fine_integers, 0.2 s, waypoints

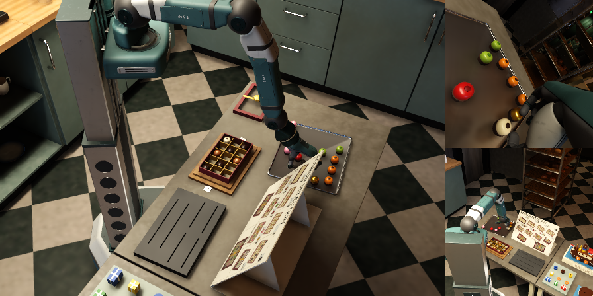R 593 -228 49, -3 -20 -98, 99 -15 0, 20, tips 17 23 107, 17 71 108, 6 43 74. Base. Camera 228 -1265 1231, 6 70 -71, 100 -6 2
59311,-22847,4874,22764,19543,-2284,1964,1721,2251,10683,1692,7088,10809,631,4343,7405,0,0,0

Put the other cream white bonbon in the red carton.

59360,-22902,3964,22766,19546,-2256,1969,1724,2227,10689,1689,7094,10807,632,4375,7361,24,-1,-3
